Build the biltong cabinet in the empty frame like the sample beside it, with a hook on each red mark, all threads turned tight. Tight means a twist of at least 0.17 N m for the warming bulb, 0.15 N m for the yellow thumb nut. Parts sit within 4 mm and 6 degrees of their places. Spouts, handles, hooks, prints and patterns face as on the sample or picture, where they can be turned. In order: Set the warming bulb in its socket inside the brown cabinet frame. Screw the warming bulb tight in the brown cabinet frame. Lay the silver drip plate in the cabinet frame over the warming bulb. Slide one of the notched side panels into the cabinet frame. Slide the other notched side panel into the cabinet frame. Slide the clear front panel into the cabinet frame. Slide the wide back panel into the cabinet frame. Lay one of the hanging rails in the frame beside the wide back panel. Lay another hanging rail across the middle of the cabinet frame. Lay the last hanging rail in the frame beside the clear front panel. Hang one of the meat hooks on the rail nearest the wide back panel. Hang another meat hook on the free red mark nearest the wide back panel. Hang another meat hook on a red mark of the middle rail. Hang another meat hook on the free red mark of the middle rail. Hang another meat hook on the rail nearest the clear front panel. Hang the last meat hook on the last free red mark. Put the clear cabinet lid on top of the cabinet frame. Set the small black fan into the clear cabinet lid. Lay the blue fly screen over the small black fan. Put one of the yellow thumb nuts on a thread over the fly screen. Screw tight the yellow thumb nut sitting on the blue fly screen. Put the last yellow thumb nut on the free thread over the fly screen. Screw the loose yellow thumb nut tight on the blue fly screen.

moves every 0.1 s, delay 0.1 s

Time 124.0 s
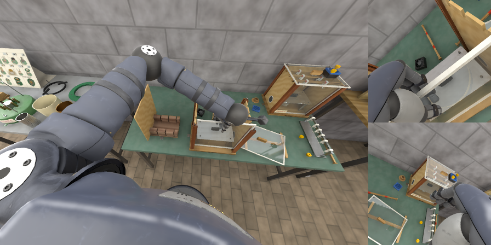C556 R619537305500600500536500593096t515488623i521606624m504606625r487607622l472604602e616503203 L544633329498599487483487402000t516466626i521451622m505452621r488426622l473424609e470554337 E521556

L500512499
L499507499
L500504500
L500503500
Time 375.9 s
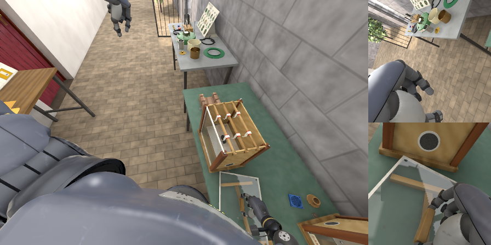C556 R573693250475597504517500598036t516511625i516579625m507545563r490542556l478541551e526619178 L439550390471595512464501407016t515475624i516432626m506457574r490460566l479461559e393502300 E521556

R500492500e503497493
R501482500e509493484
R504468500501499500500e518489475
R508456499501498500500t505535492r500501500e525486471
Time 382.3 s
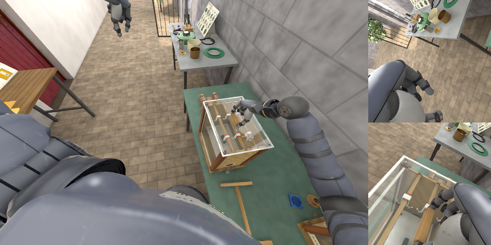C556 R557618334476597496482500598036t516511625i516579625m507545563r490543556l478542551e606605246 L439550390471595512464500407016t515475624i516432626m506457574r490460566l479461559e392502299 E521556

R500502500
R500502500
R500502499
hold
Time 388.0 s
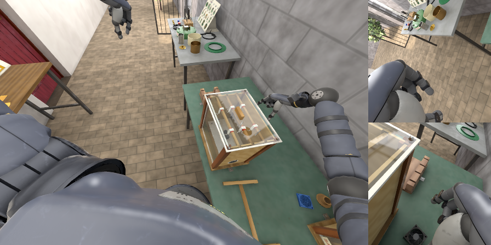C556 R602627353476597496482500598063t515493625i515600626m506544575r490540566l478539559e609595255 L439552390471595512464500407016t515475624i516432626m506457574r490460566l479461559e392501300 E521556

R500521500e500521500 L500520500e500521500
R500519500e501520500 L500519500e500521500
R500513500e502518500 L500514500e501519499
R500506500
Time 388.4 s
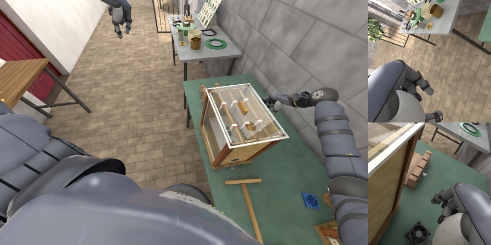C556 R602626353476597496482500598063t515493625i515600626m506544575r490540566l478539559e609594255 L439551390471595512464500407016t515475624i516432626m506457574r490460566l479461559e392501300 E521556

hold
hold
hold
hold
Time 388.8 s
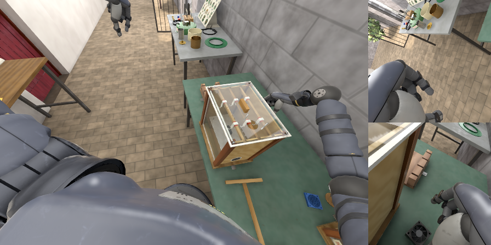C556 R602625354476597496482500598063t515493625i515600626m506544574r490540566l478539559e609595256 L439550390471595512464501407016t515475624i516432626m506457574r490460566l479461559e393502300 E521556

R501506502500502500500
R503513505500503500500
R507521508500505500500
R510526512500508500500
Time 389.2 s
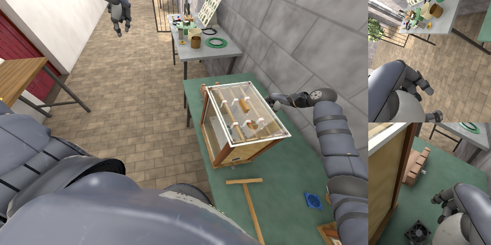C556 R603629355475597497486500599063t515493625i515600626m506544574r490540566l478539559e608596256 L439550390471595512464501407016t515475624i516432626m506457574r490460566l479461559e393502300 E521556

R512532515500512500500
R513535517500515500500
R507538515500515500500
R500537512501515500500
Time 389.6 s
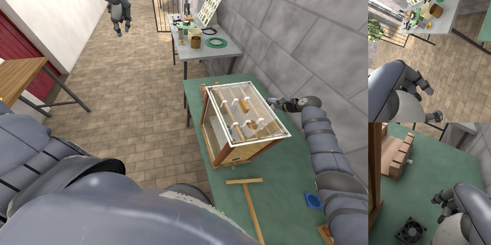C556 R608643362475597501504500600063t515493625i515600626m506544575r490540566l478539559e604598259 L439550390471595512464500407016t515475624i516432626m506457574r490460566l479461559e393502299 E521556

R496534508501512500500
R496529505500509500500
R497521503500506500500
R499515501500504500500
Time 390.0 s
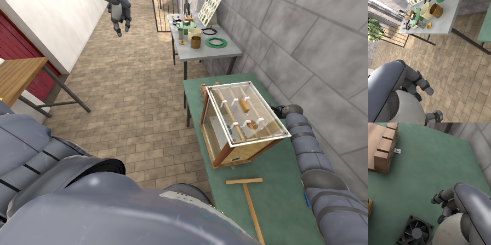C556 R606657365474597505520500598063t515493625i515600626m506544575r490540566l478539560e598602262 L439550390471595512464501407016t515475624i516432626m506457574r490460566l479461559e393502300 E521556

R500507500
hold
hold
hold
R500506499t500504500i500498500
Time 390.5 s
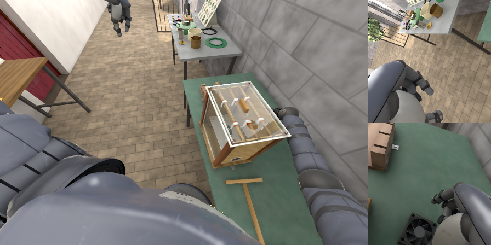C556 R606659365474597506522500598063t515493625i515600626m506544575r490540566l478539559e597603262 L439550390471595512464501407016t515475624i516432626m506457574r490460566l479461559e393502300 E521556

R500512499
R500516499t500504500i500497500
R501516500t500504500i500497500
R500515500t500504500i500496500
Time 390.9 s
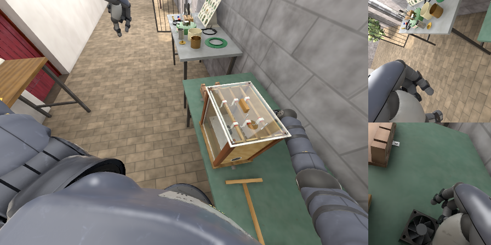C556 R606664365474597505522500598058t515498625i515597626m506544575r490540566l478539560e595604263 L439550390471595512464500407016t515475624i516432626m506457574r490460566l479461559e393502300 E521556

R499512500t500504500
R500510500t500503500i500497500
R500508500t500504500i500497500
R500505500i500497500
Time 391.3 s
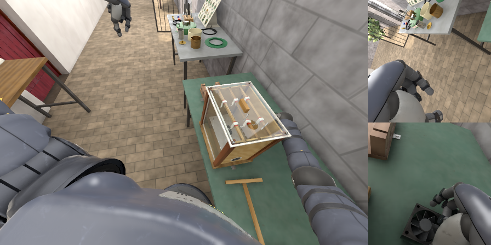C556 R606669365474597505522500598051t515502625i515593626m506544575r490540566l478539560e593604264 L439550390471595512464500407016t515475624i516432626m506457574r490460566l479461559e393502299 E521556

Rt500503500i500497500
Rt500503500i500497500
Rt500503500i500497500
Rt500503500i500497500
Rt500503500i500497500
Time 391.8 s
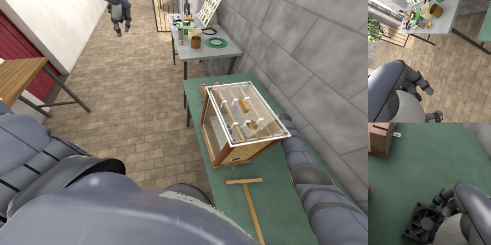C556 R606671365475597506522500598043t515508625i515587626m506544575r490540566l478539559e592604265 L439550390471595512464500407016t515475624i516432626m506457574r490460566l479461559e393502300 E521556

Rt500503500i500497500
Rt500503500i500497500
Ri500497500
Rt500503500i500496500
Rt500503500
Rt500499500i500501500
Rt500504500i500495500m500500499
Rt500510499i500490499m500500497r500500497l501500498
Rt501514498i501485498
Ri501487498m500500497r500500497l501501497
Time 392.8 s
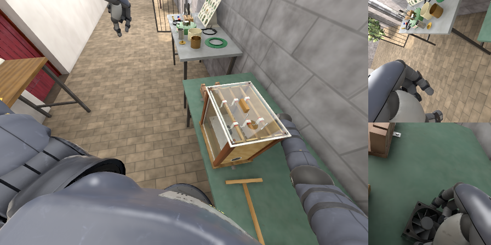C556 R606671365475597506522500598035t515512625i515581626m506544573r490540564l479539558e592604265 L439550390471595512464500407016t515475624i516432626m506457574r490460566l479461559e393502299 E521556

Rt501516498i502485498m500500497r500500497l501501497
Rm500500497
Rm500500497r500500497l500500498
Ri501485498m500500497r500500497l500500498
hold
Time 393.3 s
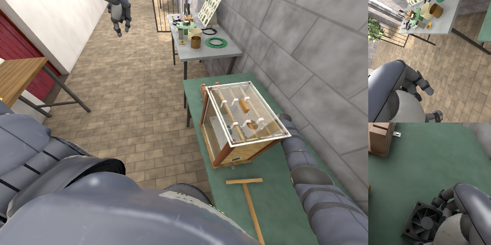C556 R606671365475597506522500598035t515512624i516580625m506544568r490540561l479540555e592604265 L439550390471595512464500407016t515475624i516432626m506457574r490460566l479461559e393502299 E521556

R500498500m500500497r500501497l500501498
R500491500
R501482499500499499500m501500497l500501498
R502470498
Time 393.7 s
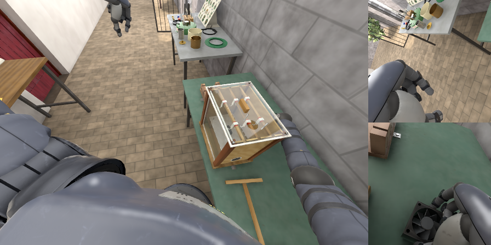C556 R606669365474597505522500598035t515512624i515580625m506544565r490541557l479541552e593604264 L439550390471595512464500407016t515475624i516432626m506457574r490460566l479461559e393502299 E521556

R504461496500498500500m500501498r500501499l500501499
R507453493500497501500
R509449491500496501500
R511448489500496500500r499501499e523486488
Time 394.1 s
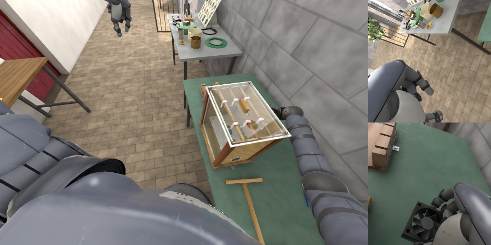C556 R608654363475597505519500598035t515512624i515580625m506545563r490542556l478542551e599603259 L439550390471595512464500407016t515475624i516432626m506457574r490460566l479461559e393502299 E521556

R511448488500496500500
R510448487500495500500
R508447486500495501500
R504448484500495501500
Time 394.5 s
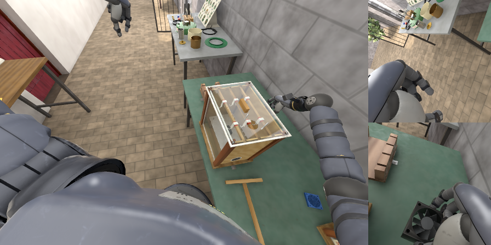C556 R612631358475597504513500599035t515512624i515580625m506545562r490543556l478542551e608596255 L439550390471595512464500407016t515475624i516432626m506457574r490460566l479461559e393502300 E521556

R499449483500494500500
R492451481500494500500
R486452479499495501500
R479456477499494501500
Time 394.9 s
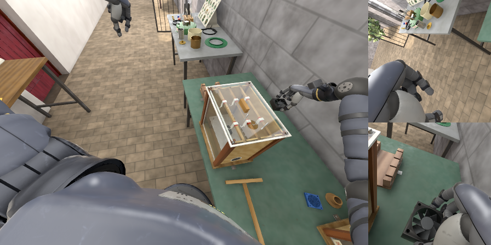C556 R612609351475597502505499600035t515512624i515580625m506545562r490543556l478542551e615590251 L439550390471595512464500407016t515475624i516432626m506457574r490460566l479461559e393502299 E521556

R473460476500494500500
R469464475500495500500
R465467475500495501500
R463470475499494501500
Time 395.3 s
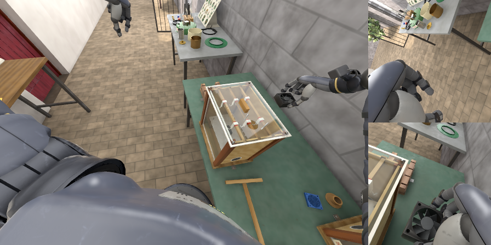C556 R601592340475597500497499600035t515512624i515580625m506545562r490543556l478542551e618587248 L439550390471595512464500407016t515475624i516432626m506457574r490460566l479461559e393502299 E521556

R461472475499494501500
R459475474500495501500
R458480472500496500500
R457486471499496500500
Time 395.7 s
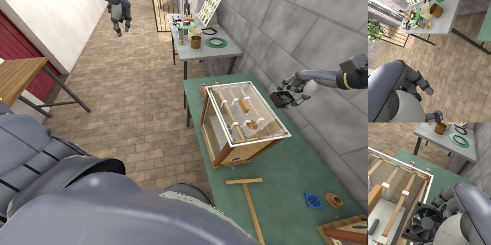C556 R585580329475597498490499599035t515512624i515580625m506545562r490543556l478542551e619585248 L439550390471595512464500407016t515475624i516432626m506457574r490460566l479461559e393502299 E521556

R457493472499496501500
R461500475500496501500
R469507480
R480511487499498501500
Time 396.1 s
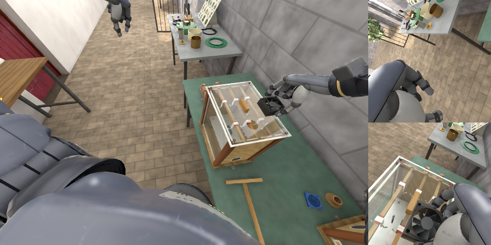C556 R567576317475597497484499599035t515512624i515580625m506545562r490543556l478542551e618586249 L439550390471595512464500407016t515475624i516432626m506457574r490460566l479461559e393502300 E521556

R490512494
R497507498
hold
hold
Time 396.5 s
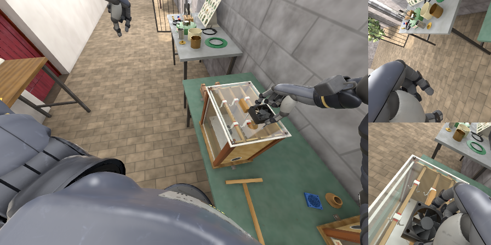C556 R561581313474597495482500598035t515512624i515580625m506545562r490543556l478542551e617589248 L439550390471595512464500407016t515475624i516432626m506457574r490460566l479461559e393502299 E521556

hold
R500501500
R500503499500500501500
R500505499
R500505499
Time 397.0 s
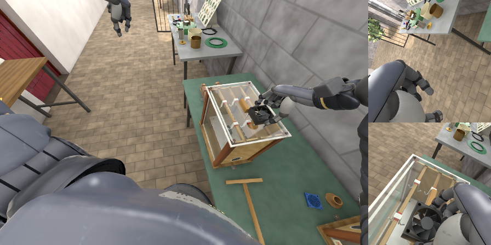C556 R561581313474596495482500598035t515512624i515580625m506545562r490543556l478542551e617589247 L439550390471595512464500407016t515475624i516432626m506457574r490460566l479461559e393502299 E521556

R500506500
R500506500
R500505500
R500505500
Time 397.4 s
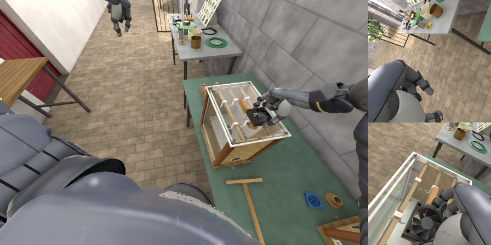C556 R561584313474596495483500598035t515512624i515580625m506545562r490543556l478542551e617590245 L439550390471595512464500407016t515475624i516432626m506457574r490460566l479461559e393502299 E521556

R500505500
R500505499
R500505499
R500505500
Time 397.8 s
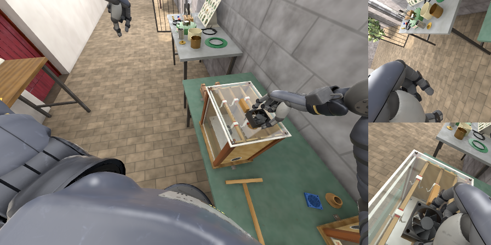C556 R561586313474596495482500598035t515512624i515580625m506545562r490543556l478542551e617592244 L439550390471595512464500407016t515475624i516432626m506457574r490460566l479461559e393502299 E521556

R500505500
R500506500
R500505500
R500505500
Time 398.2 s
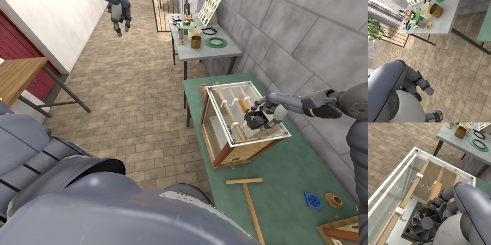C556 R561589313474596495482500598035t515512624i515580625m506545562r490543556l478542551e617593242 L439550390471595512464500407016t515475624i516432626m506457574r490460566l479461559e393502299 E521556

R500505500
R500505499
R500505499
R500505500
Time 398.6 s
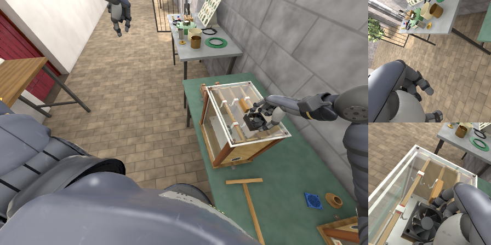C556 R561591313473596495482500598035t515512624i515580625m506545562r490543556l478542551e617594241 L439550390471595512464500407016t515475624i516432626m506457574r490460566l479461559e393502299 E521556

R500505500
R500505500
R500504500
R500502500
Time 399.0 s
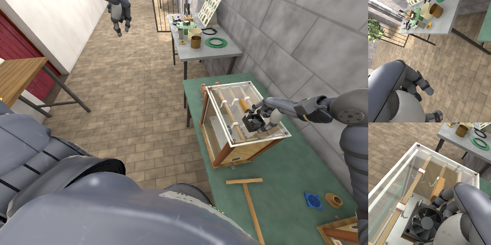C556 R561593313473596495482500598035t515512624i515580625m506545562r490543556l478542551e617595240 L439550390471595512464500407016t515475624i516432626m506457574r490460566l479461559e393502299 E521556

hold
R500500500
hold
hold
hold
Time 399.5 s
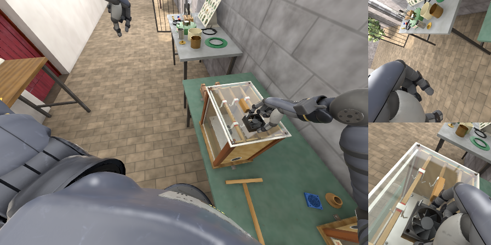C556 R561593313474596495482500598036t516512624i515581625m506545562r490543556l478542551e617595240 L439550390471595512464500407016t515475624i516432626m506457574r490460566l479461559e393502300 E521556

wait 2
Rt501510499i501490499
R500499500t500502500i500498500
Rt500499500i500501500
R500498500t500498500i500502500
Rt500497500i500503500
Rt500495500i500505500m500500501r500500501l500500501
Rt500495500i500506500m500499505r500500503l501498503
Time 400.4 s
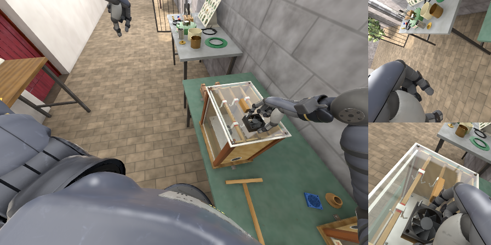C556 R561593313474596495482500598040t515509624i515584625m506545562r490543556l478542551e617595240 L439550390471595512464500407016t515475624i516432626m506457574r490460566l479461559e393502299 E521556

Ri500504500m500499506r501497505l500499503
R500499500t500497500i500503500m500500506r500498506l501498505
R500492500t500490500i500510500m500500506r500499503
R500484500t500489500i500511500m500500505r500500502l500500503
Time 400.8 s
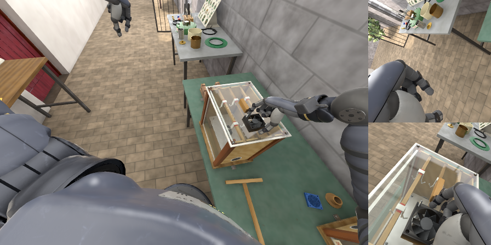C556 R561592313474596495482500598048t515504624i515589625m506544569r490540562l478540556e617595240 L439550390471595512464500407016t515475624i516432626m506457574r490460566l479461559e393502299 E521556

R500477501m500500504r500500502l500500502
R501473504i500506499m500500502
R502477511r500500502l500500501
R504485518r500500502l501500501
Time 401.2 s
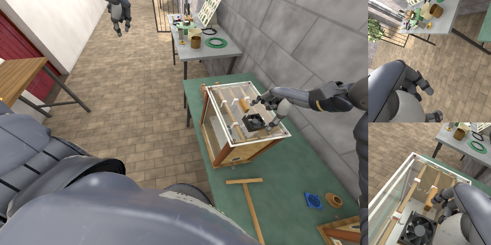C556 R562582314474596496483500598063t515494624i515600625m506544574r490540564l478540558e617590246 L439550390471595512464501407016t515475624i516432626m506457574r490460566l479461559e393502300 E521556

R505492521r500500502
R505494523
R506496526l500500501
R506496530
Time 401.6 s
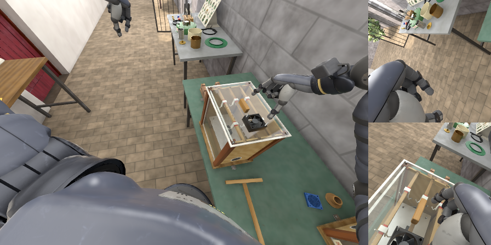C556 R564579324473596495482500598064t515494624i515600625m506544574r490540566l479540559e616587253 L439550390471595512464501407016t515475624i516432626m506457574r490460566l479461559e393502300 E521556

R507496533
R507494532
R505493524
R503494515
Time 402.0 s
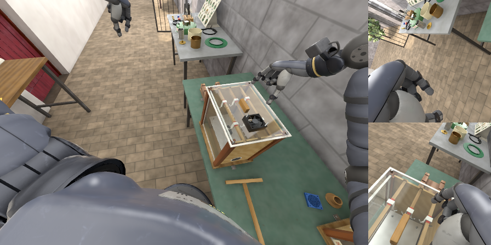C556 R567576337473596495482501598064t515494624i515600625m506544574r490540566l479540560e613583261 L439550390471595512464500407016t515475624i516432626m506457574r490460566l479461559e393502299 E521556

R502496507
hold
hold
hold
B499500497
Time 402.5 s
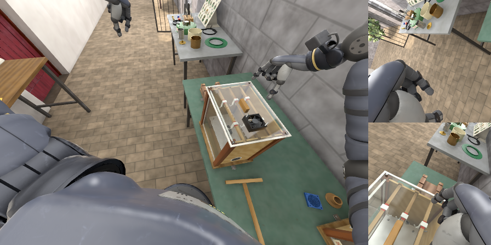C556 R567575340474596495482500598064t515494624i515600625m506544574r490540566l479540560e611581265 L439550390471595512464501407016t515475624i516432626m506457574r490460566l479461559e393502300 E521556

B495500486
B490500471
R502499497 L502498498 B485501456
B481501444
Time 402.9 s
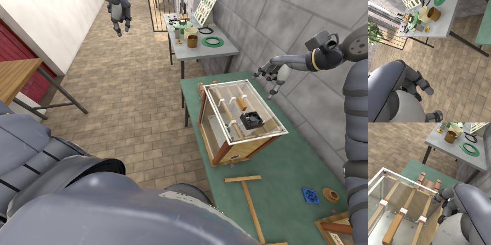C556 R567575340474596495482500598064t515494624i515600625m506544574r490540566l479540560e612581264 L439550390471595512464500407016t515475624i516432626m506457574r490460566l479461559e393502299 E521556

L503498498 B477501435
B475502429
B475502426
R500500499 B475502428
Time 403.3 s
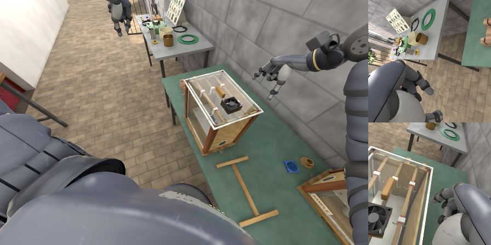C556 R567575340473596495482500598064t515494624i515600625m506544574r490540566l479540560e611581264 L439550390471595512464500407016t515475624i516432626m506457574r490460566l479461559e393502300 E521556

L500500500 B476502433
B479501439
B482501450
R498500501 B487501463
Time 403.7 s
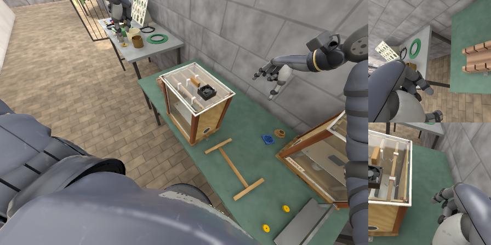C556 R568575340473596495482500598064t515494624i515600625m506544574r490540566l479540560e611581264 L439549390471595512464500407016t515475624i516432626m506457574r490460566l479461559e393502300 E521556

R498500502 L498501501 B492501477
L498501501 B497500491
R498501503 L497502502
L498501501
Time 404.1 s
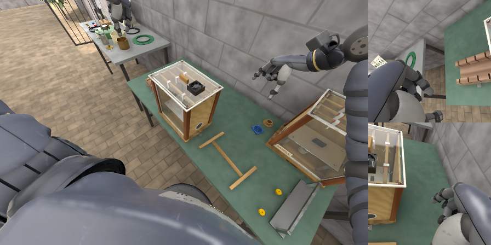C556 R567575340473596495483500598064t515494624i515600625m506544574r490540566l479540560e611581265 L439549390471595512464501407016t515475624i516432626m506457574r490460566l479461559e393502300 E521556

hold
R501499499
hold
hold
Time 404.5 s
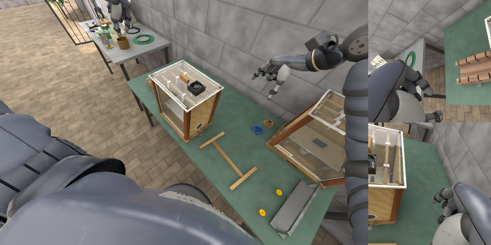C556 R567575340474596495482500598064t515494624i515600625m506544574r490540566l479540560e611581264 L439550390471595512464500407016t515475624i516432626m506457574r490460566l479461559e393502299 E521556

hold
R500501500
R504507501500502500500
R509514501500504499500
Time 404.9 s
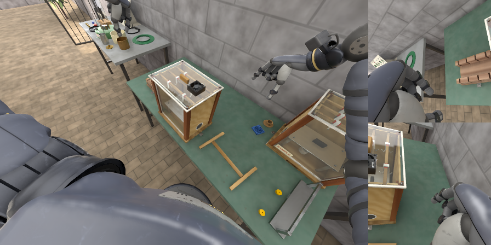C556 R567575340474596495482500598064t515494624i515600625m506544574r490540566l479540560e611581264 L439550390471595512464500407016t515475624i516432626m506457574r490460566l479461559e393502299 E521556

R515524502500508498500
R519531504501511498500
R521536504501514498500
R523538504500517497500
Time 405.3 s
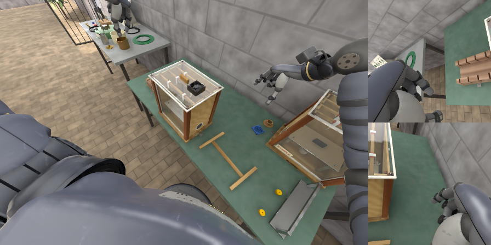C556 R573585342475597498493500600064t515494624i515600625m506544574r490540566l479540560e613586259 L439550390471595512464500407016t515475624i516432626m506457574r490460566l479461559e393502299 E521556

R522537504500518496500
R521535504500518496500
R519533504500518496500
R519532504499518496500
